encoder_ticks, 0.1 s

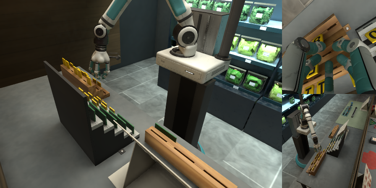R joints 38 22 120 11 32 -47, 450 -277 130, 15 1 -99, 99 -1 15, 32, tips 0 -24 147, 22 -7 147, 14 19 147, -14 19 147, -23 -7 147. Torso joints 748. Base. Camera 925 573 627, -58 -61 -55, -74 68 3
2485,2304,3412,2171,2409,1512,32,0,-24,147,22,-7,147,14,19,147,-14,19,147,-23,-7,147,748,0,0,2048

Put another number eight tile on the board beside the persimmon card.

2515,2346,3400,2181,2380,1471,31,0,-24,147,22,-7,147,14,20,147,-14,19,146,-23,-7,147,748,0,0,2048
